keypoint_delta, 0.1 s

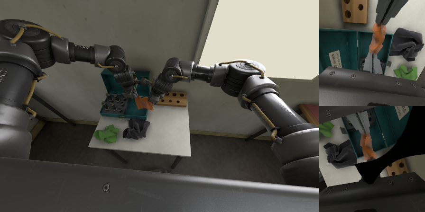R -54 548 439, -35 89 31, 24 -23 94, 2. L -146 547 462, 7 97 22, -23 23 -94, 3. Base. Head 5 55. Camera 741, 0 82 57, 100 0 0

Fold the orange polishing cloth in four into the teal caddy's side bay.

R483501518496496508492497500 L479500511502498514498499505 B500500500 E500500
